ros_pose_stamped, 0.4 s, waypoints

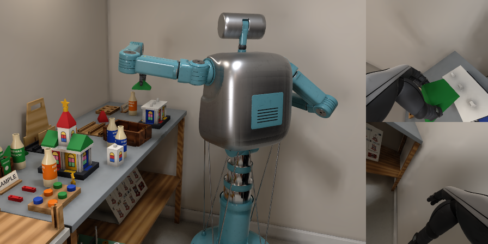R 249 -350 0, -9 0 -100, 100 0 -9, 96, tips 15 -12 123, 21 106 124, 4 106 125. L 557 287 240, 0 1 -100, -84 54 0, 53, tips 17 -9 125, 21 -77 125, 4 -76 125. Base. Camera -1279 1075 664, 82 -48 -31, -49 -87 4
right_pose: {position: {x: 0.2488, y: -0.3498, z: 0.0000}, orientation: {x: -0.706, y: -0.706, z: 0.032, w: 0.033}}
right_gripper: {position: 0.0960}
right_thumb: {thumb_x: 0.0150, thumb_y: -0.0120, thumb_z: 0.1231}
right_index: {index_x: 0.0212, index_y: 0.1056, index_z: 0.1242}
right_middle: {middle_x: 0.0040, middle_y: 0.1063, middle_z: 0.1253}
left_pose: {position: {x: 0.5568, y: 0.2871, z: 0.2403}, orientation: {x: -0.482, y: 0.876, z: 0.003, w: 0.004}}
left_gripper: {position: 0.0527}
left_thumb: {thumb_x: 0.0168, thumb_y: -0.0087, thumb_z: 0.1247}
left_index: {index_x: 0.0211, index_y: -0.0765, index_z: 0.1255}
left_middle: {middle_x: 0.0040, middle_y: -0.0762, middle_z: 0.1254}
base: {forward: 0.0000, left: 0.0000, turn_left: 0.000}

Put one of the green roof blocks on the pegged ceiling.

right_pose: {position: {x: 0.2488, y: -0.3497, z: 0.0003}, orientation: {x: -0.706, y: -0.706, z: 0.032, w: 0.033}}
left_pose: {position: {x: 0.5763, y: 0.1835, z: 0.2043}, orientation: {x: -0.381, y: 0.925, z: -0.001, w: 0.004}}
left_gripper: {position: 0.0387}
left_thumb: {thumb_x: 0.0168, thumb_y: -0.0257, thumb_z: 0.1227}
left_index: {index_x: 0.0209, index_y: -0.0664, index_z: 0.1241}
left_middle: {middle_x: 0.0041, middle_y: -0.0685, middle_z: 0.1235}
base: {forward: 0.0001, left: 0.0001, turn_left: 0.000}
